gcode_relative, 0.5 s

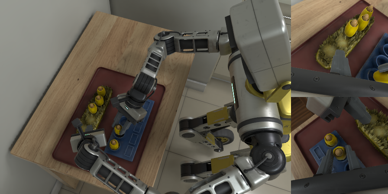R 493 72 837, 42 45 -79, 73 -69 0, 30. L 602 74 823, 18 -70 -69, -97 -25 0, 0. Base. Camera 398 430 1725, 0 -48 -88, -100 -3 2

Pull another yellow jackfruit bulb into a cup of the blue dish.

T1 G91 G1 X0.2 Y1.1 Z-22.4 A0.0 B0.0 C0.0 S44.3
